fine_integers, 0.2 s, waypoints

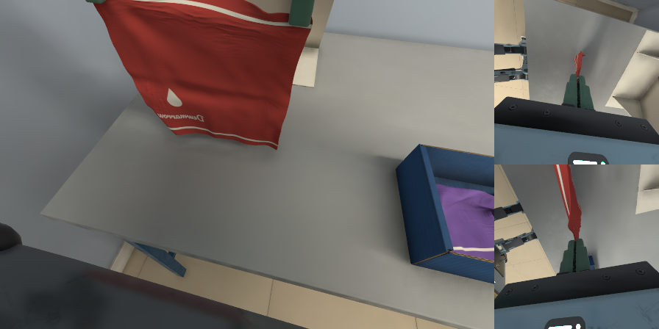R 488 27 267, 4 0 -100, 100 1 4, 2. L 486 258 268, 4 0 -100, 100 0 4, 2. Base. Head 14 55. Camera 230 17 362, 55 14 -82, 24 -97 0
48792,2676,26728,21921,22113,425,186,48613,25781,26789,22021,22040,393,192,0,0,0,2457,9614

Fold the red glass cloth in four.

47306,2602,27329,22103,22296,31,0,47094,25802,27290,22172,22189,114,0,1,-6,-3,2461,9613
